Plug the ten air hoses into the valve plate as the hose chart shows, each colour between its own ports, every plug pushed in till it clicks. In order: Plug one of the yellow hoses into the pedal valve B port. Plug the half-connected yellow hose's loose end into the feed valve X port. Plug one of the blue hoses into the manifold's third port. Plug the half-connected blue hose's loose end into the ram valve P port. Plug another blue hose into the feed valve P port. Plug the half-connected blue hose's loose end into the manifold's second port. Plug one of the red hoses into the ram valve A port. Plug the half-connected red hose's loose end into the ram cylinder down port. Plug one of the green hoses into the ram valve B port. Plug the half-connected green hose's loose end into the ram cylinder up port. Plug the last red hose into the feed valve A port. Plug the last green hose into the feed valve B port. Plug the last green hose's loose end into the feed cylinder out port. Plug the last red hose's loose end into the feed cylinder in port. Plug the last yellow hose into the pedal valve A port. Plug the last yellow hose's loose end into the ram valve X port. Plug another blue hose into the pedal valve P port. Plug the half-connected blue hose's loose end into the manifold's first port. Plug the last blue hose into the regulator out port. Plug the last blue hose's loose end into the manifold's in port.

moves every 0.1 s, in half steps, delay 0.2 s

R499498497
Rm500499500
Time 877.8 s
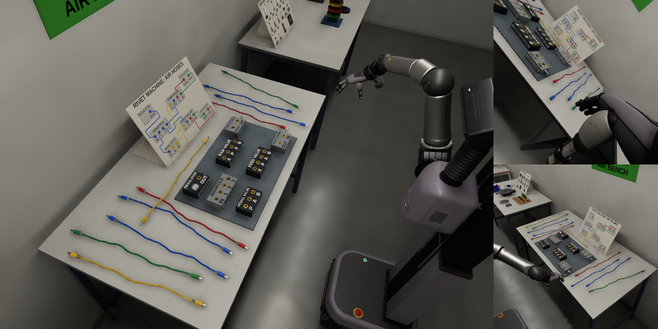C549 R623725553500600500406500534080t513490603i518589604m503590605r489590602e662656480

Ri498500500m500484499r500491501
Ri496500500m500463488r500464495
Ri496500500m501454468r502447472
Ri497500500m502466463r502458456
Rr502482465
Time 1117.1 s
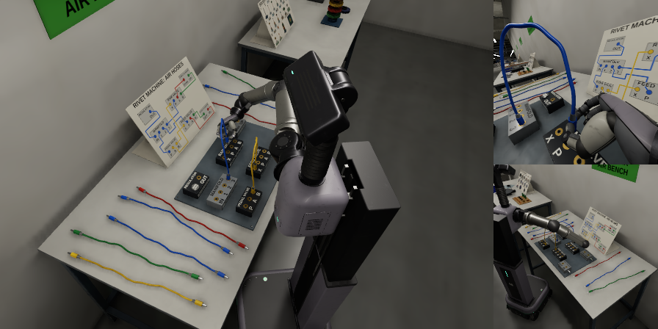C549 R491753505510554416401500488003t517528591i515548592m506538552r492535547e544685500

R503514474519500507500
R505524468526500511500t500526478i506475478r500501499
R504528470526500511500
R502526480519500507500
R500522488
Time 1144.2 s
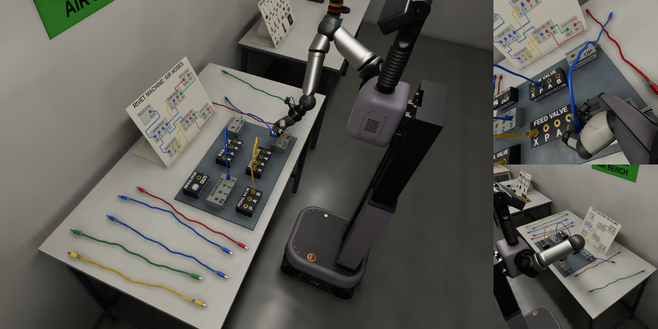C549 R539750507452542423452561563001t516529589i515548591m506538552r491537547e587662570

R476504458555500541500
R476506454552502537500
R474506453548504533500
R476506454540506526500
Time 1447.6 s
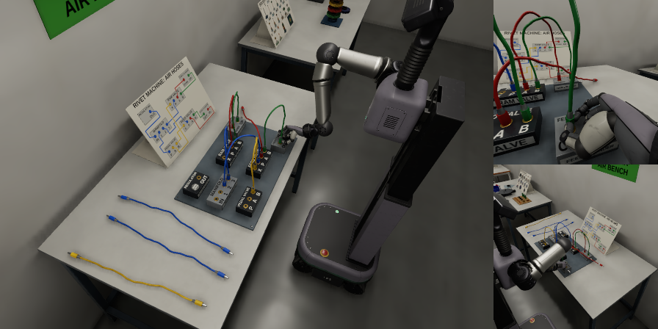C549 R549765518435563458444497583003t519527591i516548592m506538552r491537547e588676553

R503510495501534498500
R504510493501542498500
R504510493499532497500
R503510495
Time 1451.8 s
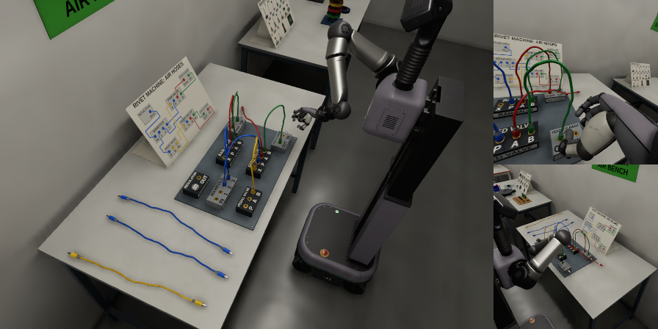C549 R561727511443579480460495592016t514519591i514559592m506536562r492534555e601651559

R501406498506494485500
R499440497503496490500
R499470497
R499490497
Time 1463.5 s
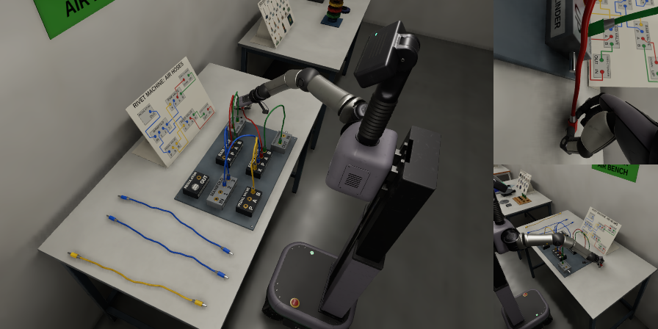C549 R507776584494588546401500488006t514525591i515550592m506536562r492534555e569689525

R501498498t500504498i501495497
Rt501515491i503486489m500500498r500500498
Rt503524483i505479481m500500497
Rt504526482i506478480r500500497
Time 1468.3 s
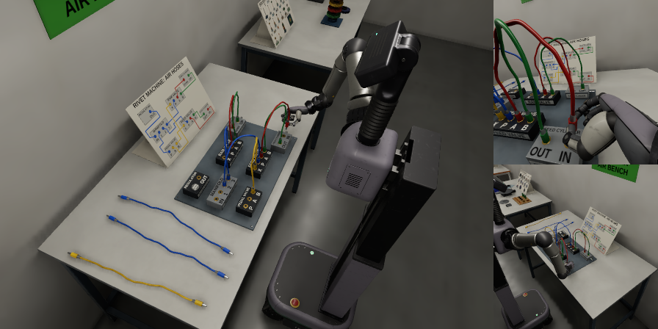C549 R556753532454555430416500555002t515528591i516548593m506537553r492536547e607661532

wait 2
R494506490507500495500
R488514481515500490500
R485520475520500489500
R485524478520500489500
R491522483t502525479i506474476
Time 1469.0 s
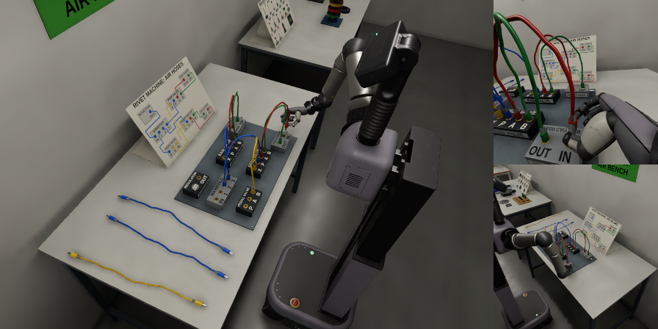C549 R554755530456561434417500555002t515528591i516548593m506537553r492536547e606660532

R496520491507500495500
R498516496
R498512499
R498508499
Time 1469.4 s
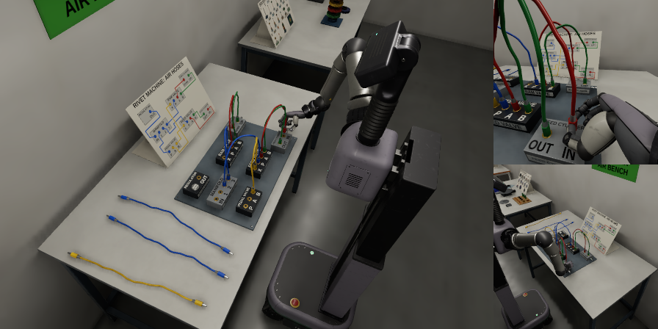C549 R553759528458566437417499555002t515528591i516548593m506537553r492536547e607661532

R498506499
R499504497
R502504497
R500504496
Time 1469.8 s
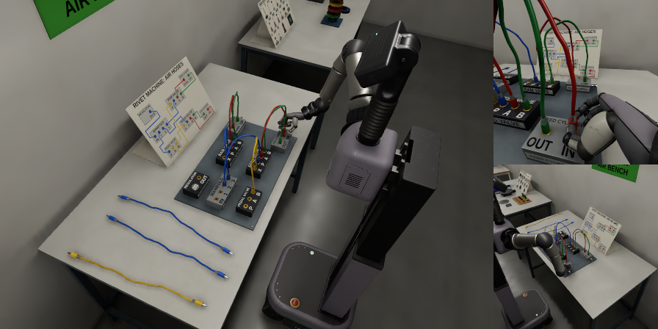C549 R553761528459566438417500555002t515528591i516548593m506537553r492536547e607662533

R499506495
hold
hold
hold
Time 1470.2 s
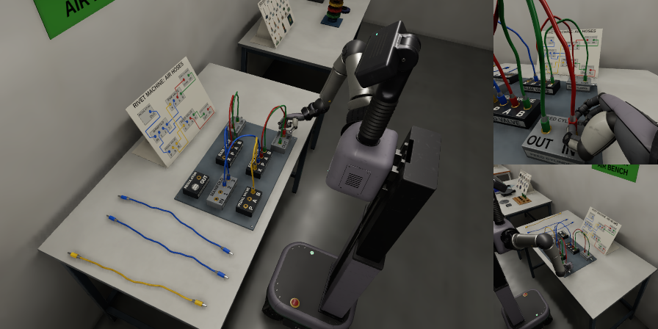C549 R553761528458566438417499555002t514528591i516548593m506537553r492536547e607663533

R498508499502500501500
R501516498
R501516498501500503500
hold
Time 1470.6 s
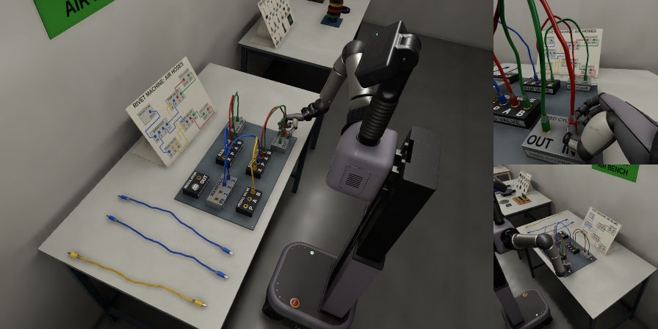C549 R553762528458566438417499555002t515528591i516548593m506537553r492536547e608664534

R500506500502500501500
hold
hold
hold
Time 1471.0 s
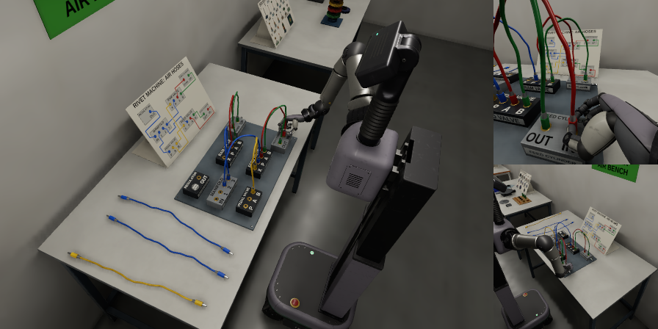C549 R553763528457566438416498555002t514528591i516548593m506537553r492536547e608665534

R498512499500484500500e482512503
R497520501500468500500e466522506
R497522501498456499500
R497520501499452497500
R497516501499452497500t503526480
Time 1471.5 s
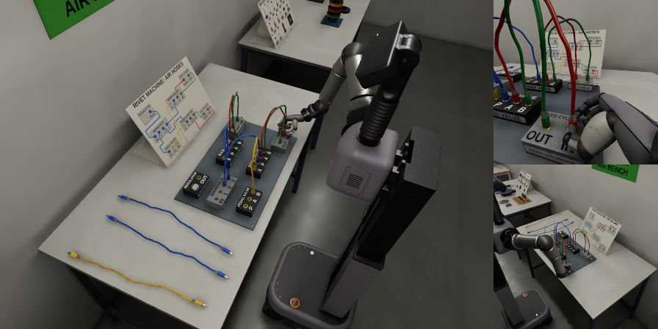C549 R553763528463566435411497546002t515528591i516548593m506537553r492536547e604667535

R498514499501456498500
R500508500501482498500
R503508499501512498500
R504508498499536497500
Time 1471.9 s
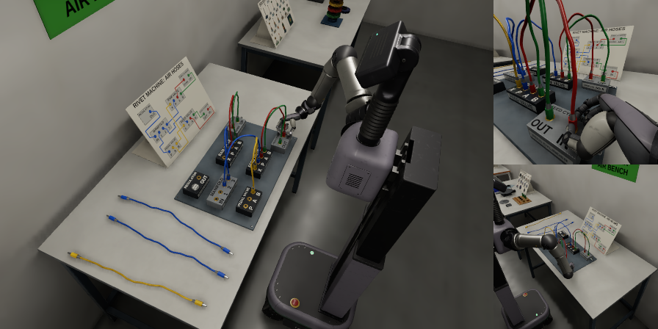C549 R553765528482566427402497522002t516528591i516548592m506537553r492536547e598670535

R505508499499544497500e546496504
R504508498499534497500e531498502
hold
hold
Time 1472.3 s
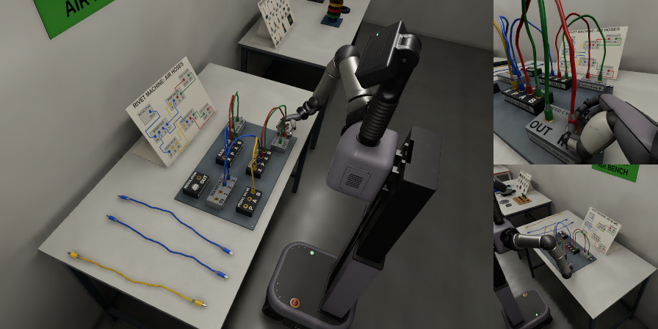C549 R553765528470566431408497538002t516528590i516548592m506537553r492536547e604668535

hold
hold
R502512501500514500500
R503516499500526500500
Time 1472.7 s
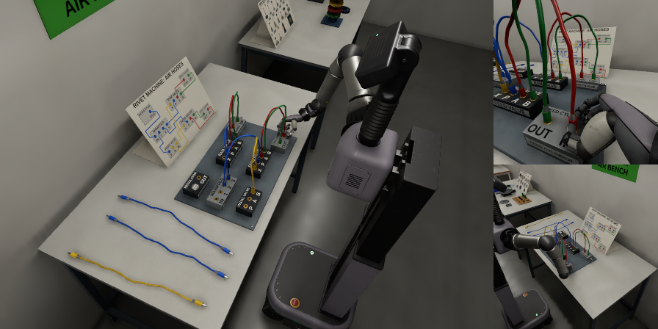C549 R553765528467566433410498543002t515528590i516548592m506537553r492536547e604668535

R503516499501526498500
hold
R500516500
Rt504525482
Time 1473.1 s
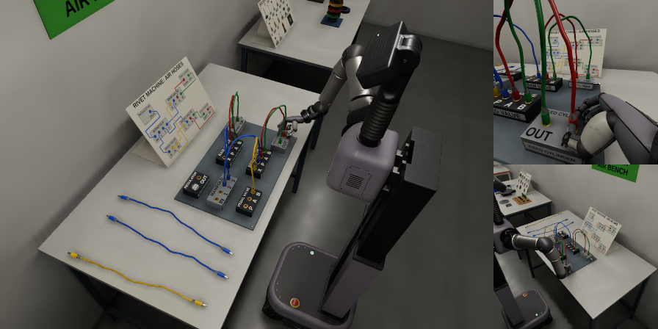C549 R553765528458566438415497553002t515528590i516549593m506537553r492536547e609668535

R499516502499502497500
hold
R500510500t501514492i502484490
R498502499500500500500t499500500i500499500
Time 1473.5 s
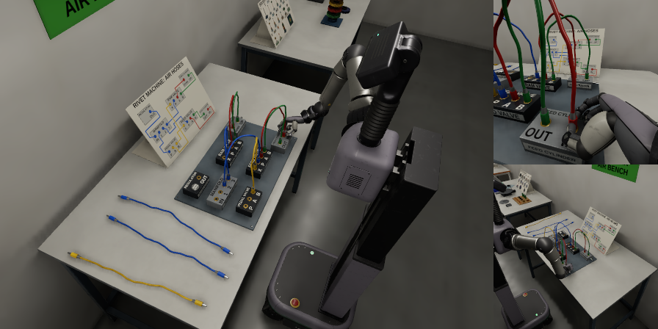C549 R554765528458566438415497553002t516528589i516549593m506537553r492536547e609668535

R498498499t499499500i500501500
R499496497t499497500i500503500
R502492504t500496500i500504500
R512490516t499492500i499509499m500500502r500499502
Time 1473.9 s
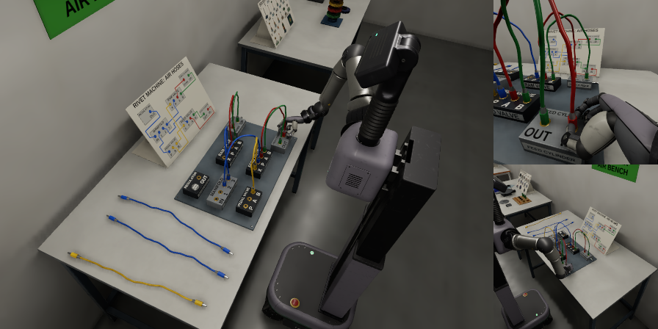C549 R553765528458566438415497553005t516526590i516550593m506537553r492536547e609668535

R530490524t499494500i498508499m500500505r500499504
R555492525m500499506r500499506
R571494518t499500501m500499506
R575494511r500499504
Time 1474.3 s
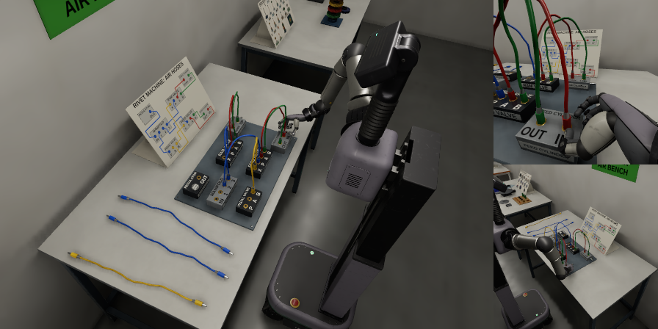C549 R558764531458566438415497553016t515519590i515559592m506537557r492534551e609666534

R559494506m499500503
R534496501r500500502
R514498499
Ri500499500
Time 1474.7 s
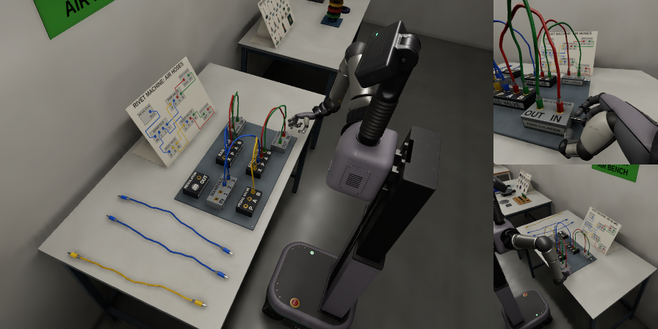C549 R568763533458566438415497553015t514520591i514560592m505536562r492534555e611665534

hold
hold
R498478499502498497500
R498454499504496493500
R497418498505494487500
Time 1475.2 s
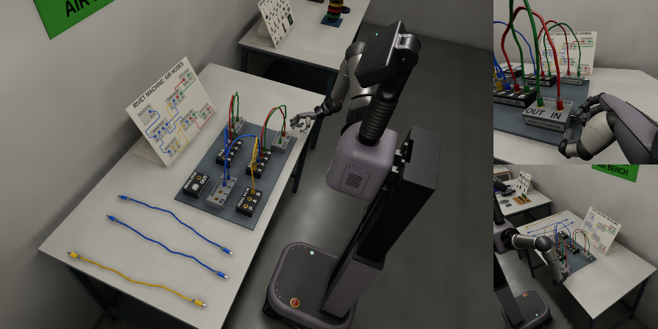C549 R569763533458566438415497553015t514520591i514559592m505536562r492534555e611664534

R499394495507492483500e441390438
R499374495509492480500e434378415
R500364496509490480500e435382397
R498358496508490479500
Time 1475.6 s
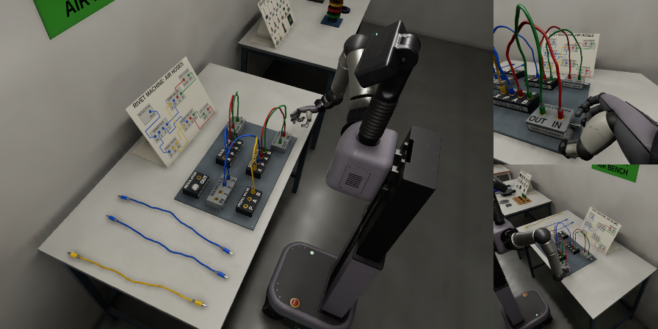C549 R569750533465571439414501550015t514520591i514559592m505536562r492534555e602648525

R499358497509490477500e433412376
R499364497508490479500e428432377
R500374496509490480500e438450388
R498388496507492483500e449468405
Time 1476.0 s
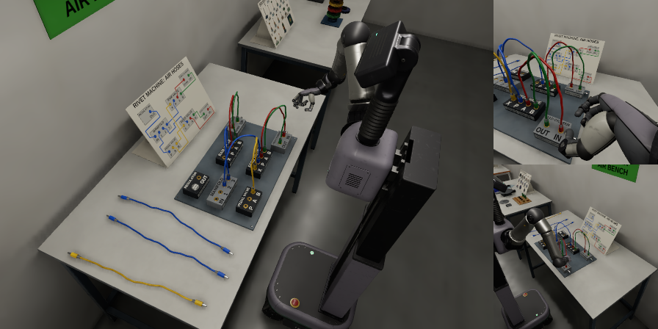C549 R569724533480579442412511545015t514520591i514559592m505536562r492534555e591631504

R499408497505494487500e451486425
R499440497502496492500e460498454
R499470497
hold
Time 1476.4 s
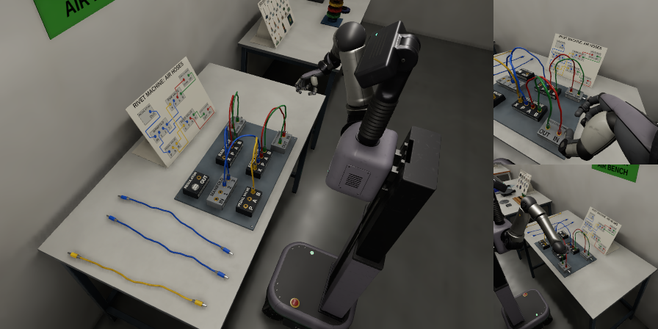C549 R570708533488582445411516543015t514520591i514559592m505536562r492534555e582627490

hold
hold
hold
B500501501
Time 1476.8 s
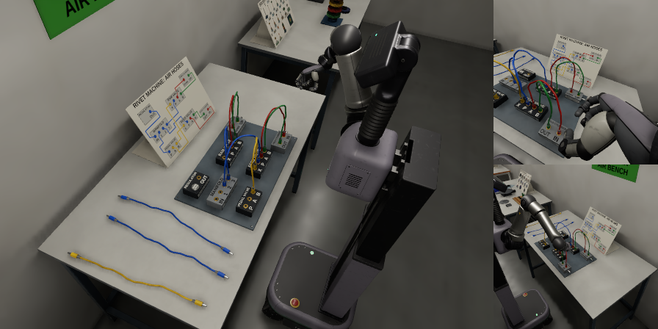C549 R569707533489582444411517542015t514520591i514559592m505536562r492534555e581628490

B501506502
B502512505
B503519508
R495498493501500498500 B504526511
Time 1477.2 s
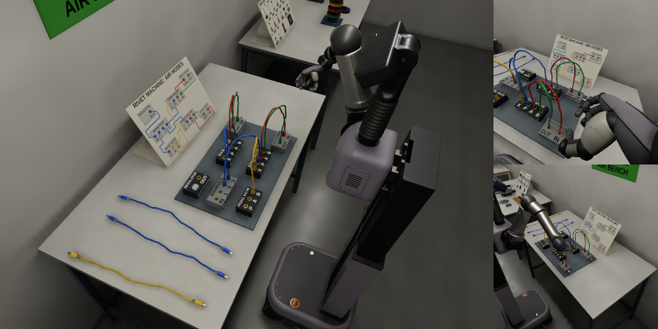C549 R569707532489582444411517542015t514520591i514559592m505536562r492534555e580628487

B505533513
R498498496 B506538516
B507544518
B508549520
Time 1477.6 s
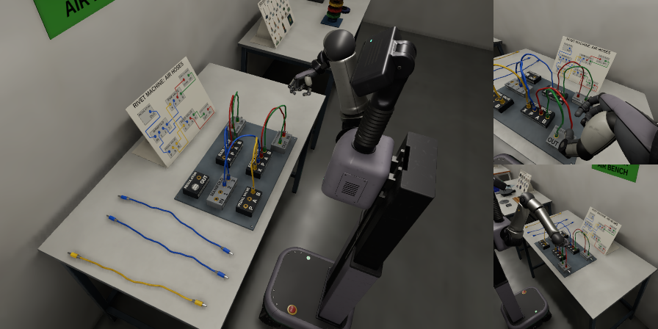C549 R559707520492582444409517539015t514520591i514559592m505536562r492534555e570628475

B508554522
B509559525
B509563527
B510567528
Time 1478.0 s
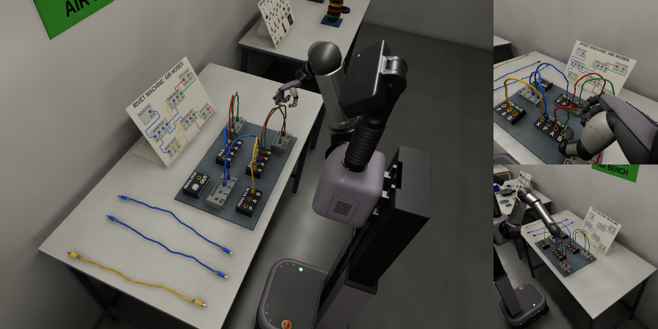C549 R542707499495582443407517533015t514520591i514559592m505536562r492534555e556628454

B510570529
B510572530
B510574531
B510575531
